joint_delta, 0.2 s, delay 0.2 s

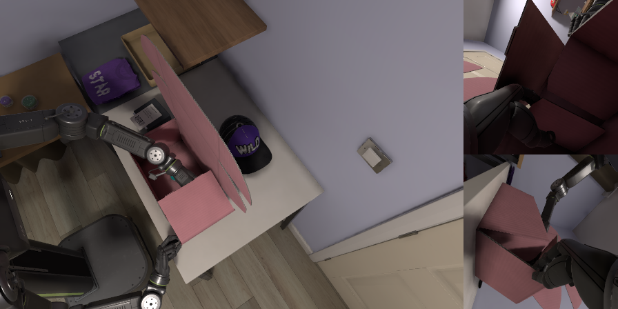R joints -14 10 19 93 124 -60 -163, 461 -264 112, 98 14 -14, -4 83 56, 0, tips 14 34 104, 21 44 106, 5 50 102, -9 36 47, -18 35 43. L joints 64 7 -87 58 123 -18 -80, 597 -152 133, 36 -41 -84, -5 89 -45, 44, tips 12 -11 104, 20 -67 106, 5 -69 105, -8 -34 55, -18 -33 50. Torso joints 775. Base. Camera 532 -481 1169, 22 35 -91, 85 -52 0

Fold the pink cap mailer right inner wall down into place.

R499501500503499502502499t503520491i495484493m500500500r500499500l500500500 L516584471576504540487499t500500500i499500500m500501500r500500499l500500499 T499 B500500500
